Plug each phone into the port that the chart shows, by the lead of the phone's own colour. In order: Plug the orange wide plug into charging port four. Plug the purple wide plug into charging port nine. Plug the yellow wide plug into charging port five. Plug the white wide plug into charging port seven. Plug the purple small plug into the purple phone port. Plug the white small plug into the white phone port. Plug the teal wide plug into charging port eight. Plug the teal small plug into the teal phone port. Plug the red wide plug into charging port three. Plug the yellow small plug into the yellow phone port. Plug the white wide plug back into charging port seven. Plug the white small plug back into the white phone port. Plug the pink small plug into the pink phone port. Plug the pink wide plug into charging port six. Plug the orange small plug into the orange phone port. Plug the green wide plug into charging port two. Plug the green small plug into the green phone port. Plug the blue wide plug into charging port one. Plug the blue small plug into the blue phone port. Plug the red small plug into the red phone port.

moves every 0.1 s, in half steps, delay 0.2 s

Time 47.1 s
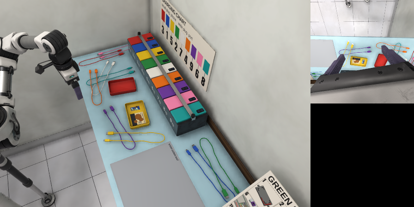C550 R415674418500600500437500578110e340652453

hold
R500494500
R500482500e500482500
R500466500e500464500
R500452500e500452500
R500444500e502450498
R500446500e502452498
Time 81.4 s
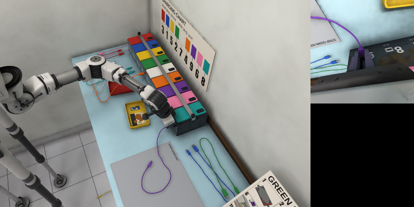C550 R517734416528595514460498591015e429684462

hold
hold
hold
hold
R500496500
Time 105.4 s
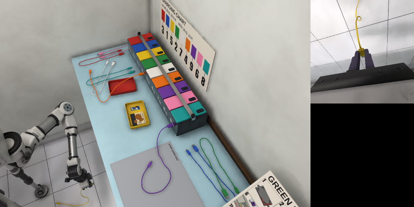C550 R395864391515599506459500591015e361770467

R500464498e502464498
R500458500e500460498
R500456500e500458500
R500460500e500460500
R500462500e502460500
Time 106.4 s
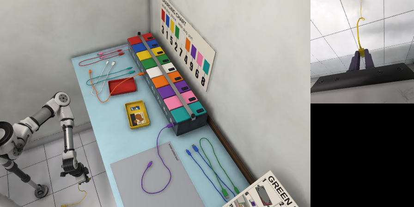C550 R395844391515599506459500591015e362752467

R500470500e500468498
R500460500e500460500
R500460500e500460500
R500462500e500464500
R500466500e500466500
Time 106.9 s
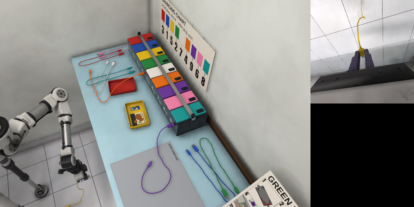C550 R395833391515599506459500591015e362740467

R500466500e500466500
R500466500e500466498
R500460500e500462500
R500464500e500464500
R500466500e500464500
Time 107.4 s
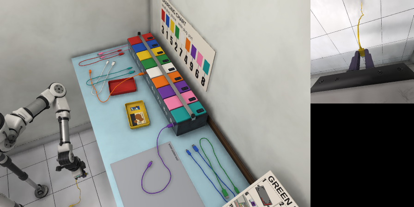C550 R395825391515599506459500591015e362733467

R500464500e500464498
R500460500e500460500
R500462500e500462500
R500462500e500462500
R500462500e500462500
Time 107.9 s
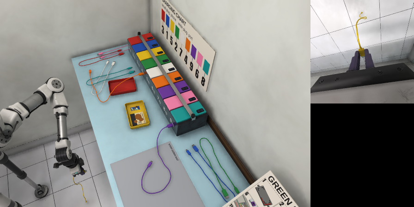C550 R395816391515599506459500591015e361723467

R500460500e500460500
R500460500e500460500
R500460500e500460500
R500460500e500462500
R500464500e500464500
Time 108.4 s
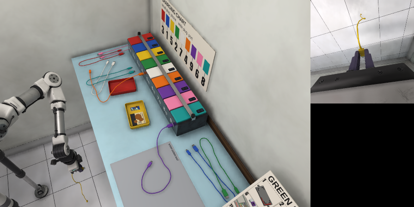C550 R395806391515599506459500591015e361713467

R500466500e500466498
R500462500e500462498
R500458500e500458500
R500460500e500458500
R500462500e502460498
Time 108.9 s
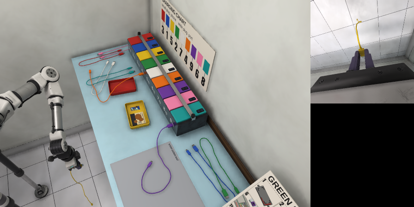C550 R395796391515599506459500591015e361704467

R500464500e502462498
R500468500e500466498
R500476500e500472498
R500484500
R500490500
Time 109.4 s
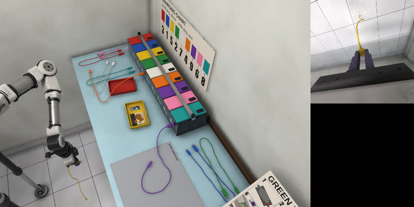C550 R395786391515599506459500591015e362694466

hold
hold
hold
hold
hold
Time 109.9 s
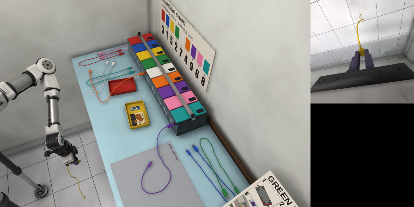C550 R395784391515599506459500591015e362691466

hold
R506482494500504500500
R514458486502506500500
R526430476502510500500
R534410468502514500500e546448489
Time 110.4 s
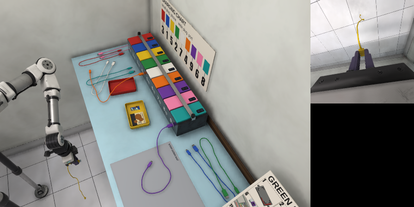C550 R395783390515599506460500592015e362691466

R538394462502518500500e552434487
R541388461502518500500e554432479
R543386461502518500500e548436479
R545386461500518500500
R545386461500518498500e538434472
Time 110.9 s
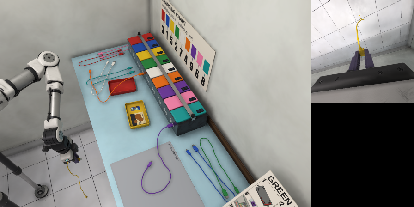C550 R405756381516599506473499596015e376674462

R543386461502518498500
R542384463502518496500
R542382467500518494500
R542376473500516490500e510440480
R542370477502516484500e504436482
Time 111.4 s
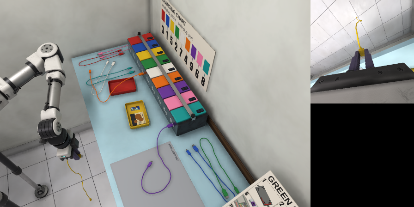C550 R416727371519598504489498599015e384659455

R540366483500516480500e494440484
R538364486500516478500e486444494
R538362490498514476500e482448494
R538362488498514474500e486454492
R538362490498514474500e486460492
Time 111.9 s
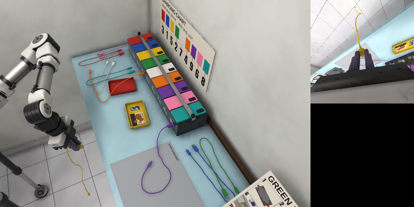C550 R425696366532595501502498600015e383646452

R538360492496514474500e486462492
R534358494496512472500
R530356498494512472500
R524358502494510470500
R520356508494510470500e480472498
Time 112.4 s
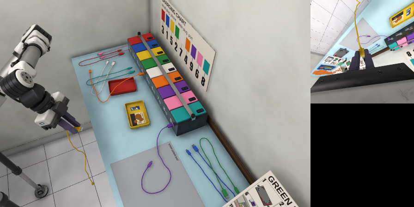C550 R434656363554584493515498599015e379634450

R516354512492508470500e476470498
R512354514492508470500e478474498
R508354514492508468500
R508356516490508468500e512494488
R508364516490506470500e520498484
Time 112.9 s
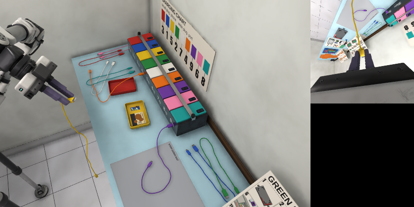C550 R438620365572567483524498597015e375627449

R508380516490504474500e510490486
R506406512494504480500e498484490
R504436508496502484500
R504468504
R504488502498500496500
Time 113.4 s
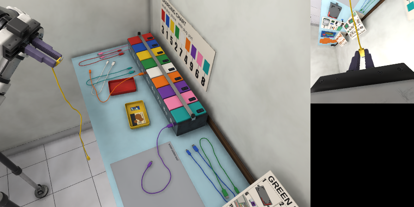C550 R438591367583550475529499596015e377625446

hold
hold
hold
hold
hold
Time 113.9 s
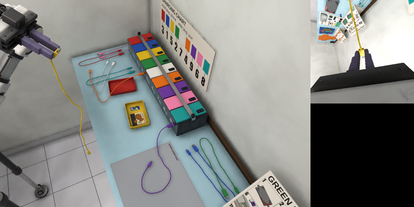C550 R439587368585546474530499595015e377625446

hold
hold
hold
hold
hold
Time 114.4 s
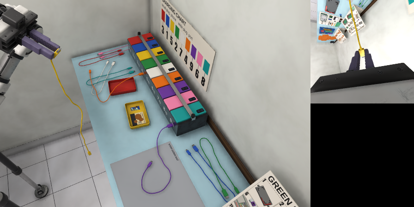C550 R439587368585546474530499595015e377625446

hold
hold
hold
hold
hold
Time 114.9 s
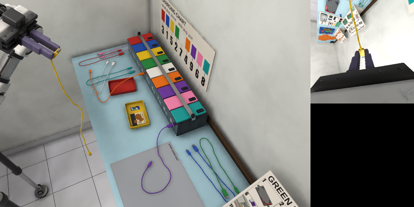C550 R439587368585546474530499596015e377625446

hold
hold
hold
hold
hold
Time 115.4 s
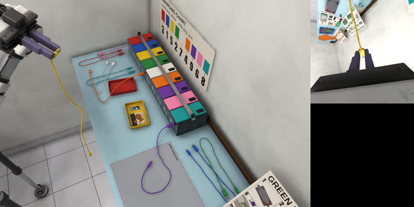C550 R439587368585546474530499595015e377625446

B501500500
B510500500
B525500500
B541500500
R508506506 B552500500
B558500500
